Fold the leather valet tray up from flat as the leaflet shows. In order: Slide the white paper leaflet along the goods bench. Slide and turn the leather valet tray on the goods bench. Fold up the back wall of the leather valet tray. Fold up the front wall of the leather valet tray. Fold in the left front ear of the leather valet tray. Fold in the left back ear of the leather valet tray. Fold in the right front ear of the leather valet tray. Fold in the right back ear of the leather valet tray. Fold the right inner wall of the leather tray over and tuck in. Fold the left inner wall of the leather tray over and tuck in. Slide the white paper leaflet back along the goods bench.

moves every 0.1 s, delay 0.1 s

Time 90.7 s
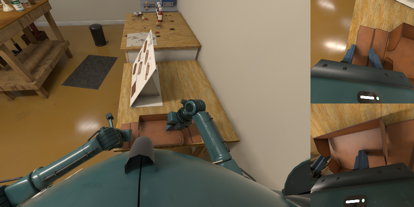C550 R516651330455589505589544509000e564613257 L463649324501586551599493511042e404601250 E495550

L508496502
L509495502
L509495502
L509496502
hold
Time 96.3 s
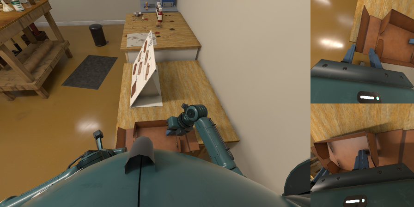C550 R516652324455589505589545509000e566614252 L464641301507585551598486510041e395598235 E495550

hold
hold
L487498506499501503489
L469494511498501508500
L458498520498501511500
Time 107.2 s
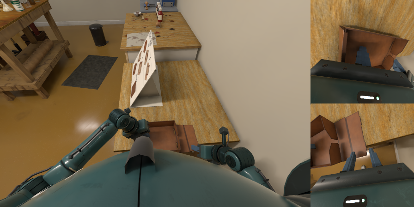C550 R551651306473583549596527507040e585603207 L493650323543589514589456509000e422608256 E495550

R490501499
R492500500
R492497500499500500500
R492494500499500500500 L501513500
R491492500500499499500
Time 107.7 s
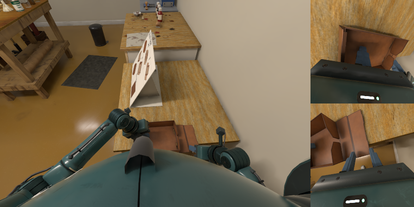C550 R548650306476584549597525506042e581604207 L492650323543589514589456509000e422608256 E495550

R490491500500499498500
R489490501500499498500
R488490501500499498500
R487492500500499498500 L500513500500500501500
R490493501500499497489
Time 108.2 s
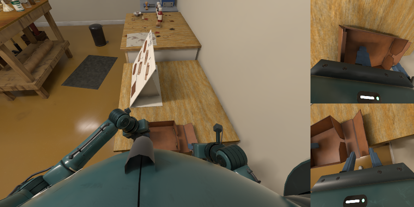C550 R545644305482585549598516507041e577606208 L493650323543589514589455509000e422608256 E495550

R507492507500499494500
R525491515500500491500
R537498526501500489500
R538509533501500488500
R525523529500500493500
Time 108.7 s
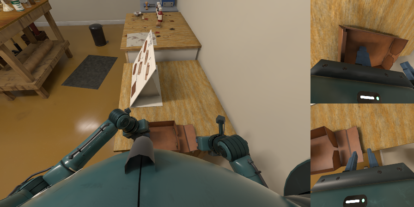C550 R556642313496586550600501507030e580608214 L493650323544589514589455508000e422608256 E495550

R508531519500500498500
R496522508
R489507502
R490497500500500502500
R492492500499500504500
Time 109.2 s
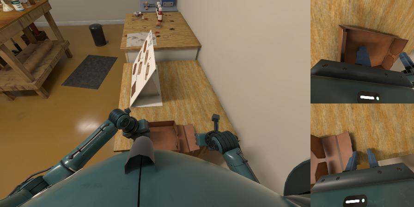C550 R558651320499586550600497507029e580610221 L493650323544589514589455508000e422608256 E495550

R490491499499500504500
R486491499500500503500
R481493499499499506500
R477495498498499509500
R476495498498499514500
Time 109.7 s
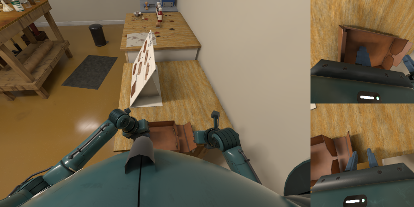C550 R551645319492586550600505507030e579611222 L493650323543589514589455508000e422608256 E495550

R479491499498500517500
R480490499498500518500
R477490499499500518500
R475492499499500517500
R475496499498499516500
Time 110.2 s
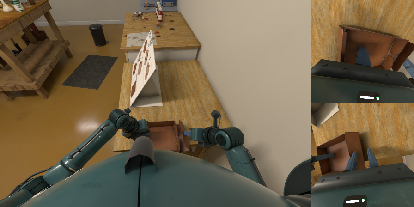C550 R539640318465581548593536507030e576611221 L493650322544589514589455508000e422608256 E495550

R477500499499499514500
R479501499499500512500
R482503499499500507500
R486503500499500501500
R493502501500500495500
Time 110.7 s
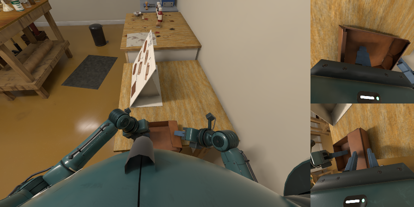C550 R528639318449572547584554506030e572612220 L493650323544589514589455508000e422608256 E495550

R500500501501500491500
R506501502501500490500
R507503502500500490500
R505506502500500492500
R502508501500500494500
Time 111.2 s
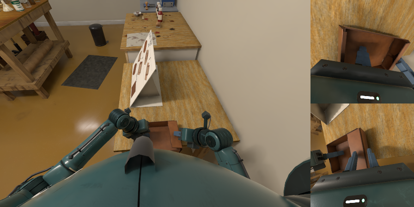C550 R529639318461579547591540507030e570612221 L493650323544589514589455508000e422608256 E495550

R501511502500500493500e492501499
R500512502501500491500e491501500
R500508501500500493500
hold
hold
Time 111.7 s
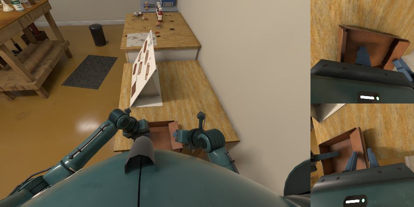C550 R528642318470582549595530508031e567613221 L493650323544589514589455508000e422608257 E495550

R504512500499500492493
R505515500500501485483
R504518500499501483500
R506521501498501483500e499502508
R506521501e511502511
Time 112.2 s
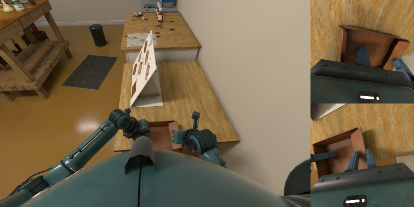C550 R527642318483584552598515508023e564613223 L493650323544589514589455508000e423608257 E495550

R506522501497500492500e518501511
Re519500511
R505523500496500492500e512500510 L500506500
R504525500497501489500e501502508 L500495500
R504525500497501489500e495502505 L507481503500505502500
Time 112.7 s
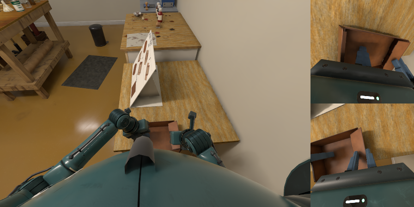C550 R527642318489584552599508508023e571613227 L493650323543589514589456508000e422608257 E495550

R505525501496501492500 L518469508501512502500
R505517502498500496484 L529470512502516502500
L535478513502517501500
L538488513502517501500
L540496515502517501500
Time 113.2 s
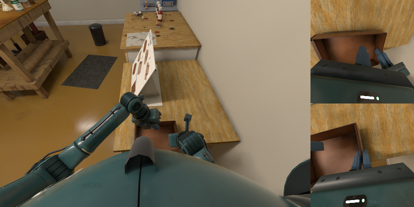C550 R528647317496586550600500508006e570614228 L506636327543590505590458485000e430603269 E495550

L541501516502517500500
L541502516503517500500
L530501511502512500500
L513501505
hold
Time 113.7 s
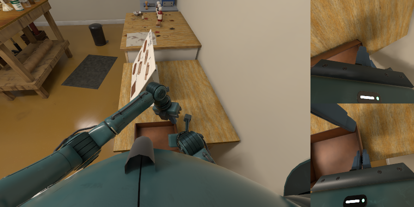C550 R528647317497586550600500508005e570614227 L526636334542591496582460459000e449595283 E495550

hold
hold
hold
L500500499
hold
hold
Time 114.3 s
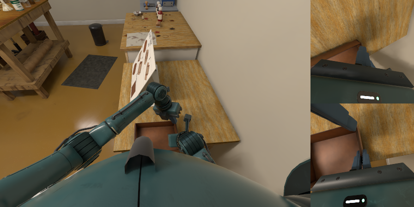C550 R528647317497586550600500508005e570614227 L526636333542591497582460460000e449594283 E495550

R500501500500500500507 L500502500
L500507500
L500511500
L500512500
L499514500
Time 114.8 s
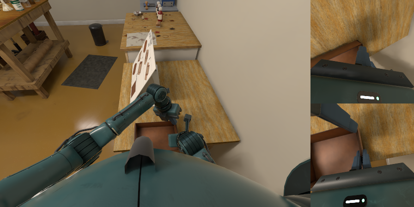C550 R528647317497586550600500507006e570614228 L526638334543590497582460459000e450595282 E495550

L499518500
L499521500499500501500
hold
R500501500499500500507 L499521499
hold
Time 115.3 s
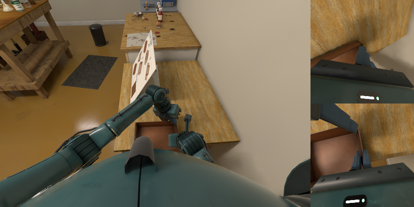C550 R528647318496586551600500507006e570614228 L526639334545589498581459458000e449595282 E495550

R500501501499499499507 L499520499
hold
hold
R500499501 L497502499
R502498501500500500500 L492487499500499504540
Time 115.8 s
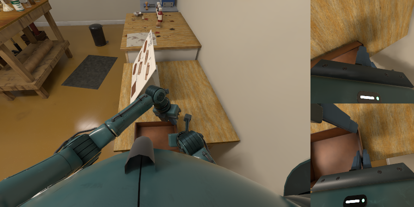C550 R528647318497587550600500507007e570614228 L526639334544590498581459458000e449596282 E495550

R509498504500502500500 L486477502510497505540
R518498506500505500500 L479476504521495507540
R527499509500508500500 L475480506525494508537
R534500511500510500500 L475480509525494509500
R539500512500511500500 L475482513525493509500
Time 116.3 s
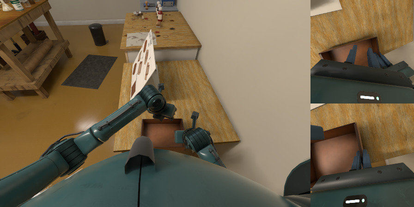C550 R537647320501587550600500498006e571614228 L515628336532590529588482457035e439597279 E495550

R542500513500512500500 L475483518525493510500
R544500514501512500500 L476485523525493511500
R543500514501512500500 L478487527525493511500
R540499513500512500500 L478488529525493511500e493496503
R536499511500511500500 L478487529524492511500e495495504
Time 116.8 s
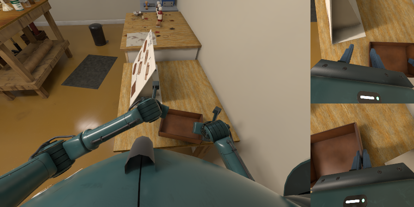C550 R560647327512587549597500476006e576613230 L502619347509570571593519470050e430597278 E495550

R530500509500508500500 L478487527524492511500
R522500507500506500516 L478486526524492512500
R512500504 L478486526524491512500
R504497501 L480486524522492511500
R500480500 L489491514513495507500
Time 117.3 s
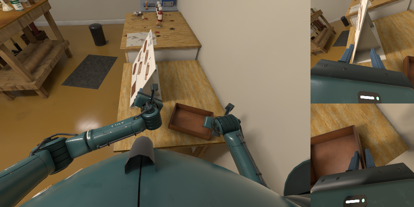C550 R573647331518587546594500465022e578613233 L490611362484530594589546500050e430596280 E495550

R497463500500500500540e505500511 L497497504
R487461500500500500540 L499500500501500500500
R475467502500500500539
R463477505
R458486506 L500500500
